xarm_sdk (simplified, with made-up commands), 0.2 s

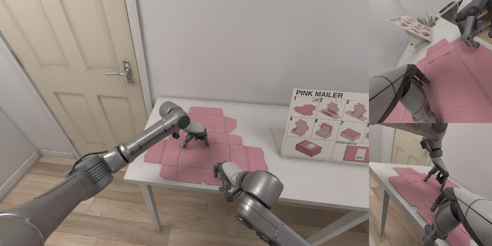R 490 -72 24, 5 21 -98, 93 35 12, 22, tips 15 24 122, 17 78 124, 6 47 80, -11 43 71. L 675 25 15, 2 0 -100, -31 95 -1, 68, tips 9 8 133, 15 -105 136, 7 -48 68, -11 -46 61. Base. Camera 133 10 644, 74 10 -67, 13 -99 0
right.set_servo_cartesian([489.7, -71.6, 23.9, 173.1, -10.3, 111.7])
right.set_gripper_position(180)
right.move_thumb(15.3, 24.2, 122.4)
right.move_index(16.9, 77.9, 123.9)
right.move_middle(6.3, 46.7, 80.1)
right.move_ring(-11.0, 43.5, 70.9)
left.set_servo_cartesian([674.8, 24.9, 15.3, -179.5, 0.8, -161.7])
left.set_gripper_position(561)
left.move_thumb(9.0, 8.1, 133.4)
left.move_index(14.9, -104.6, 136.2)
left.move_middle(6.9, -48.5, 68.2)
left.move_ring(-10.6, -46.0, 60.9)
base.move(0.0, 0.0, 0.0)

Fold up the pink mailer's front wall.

right.set_servo_cartesian([497.9, -71.5, 5.5, 171.9, -9.7, 111.9])
right.set_gripper_position(181)
right.move_thumb(15.4, 24.0, 122.4)
right.move_middle(6.2, 46.8, 80.2)
right.move_ring(-11.0, 43.5, 70.8)
left.set_servo_cartesian([672.9, 26.7, 1.5, -180.0, 0.1, -161.7])
left.set_gripper_position(441)
left.move_thumb(9.0, 0.1, 135.4)
left.move_index(15.9, -102.7, 137.2)
left.move_middle(6.9, -48.1, 68.4)
left.move_ring(-11.1, -46.5, 60.4)
base.move(-0.1, -0.2, 0.0)
